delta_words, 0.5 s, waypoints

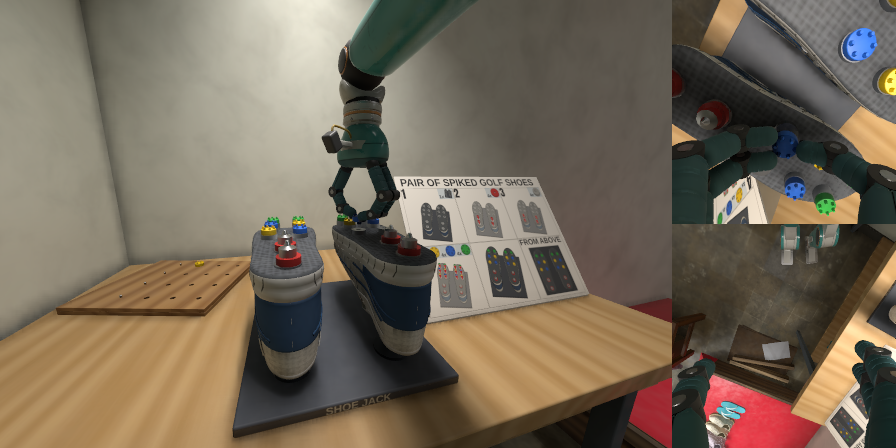R 325 -89 12, 0 100 0, -69 0 72, 126, tips 0 -75 146, 12 74 147, -12 74 147. L 41 65 373, 0 100 0, -72 0 69, 15, tips 0 19 130, 12 -13 131, -12 -13 131. Base. Head 46 11. Camera 257, 0 19 98, 100 0 0

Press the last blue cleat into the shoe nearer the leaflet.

R left 1 tipaway 0 L down 12 tipaway 0 close 14t500496498i500505497m500503499 B500500500
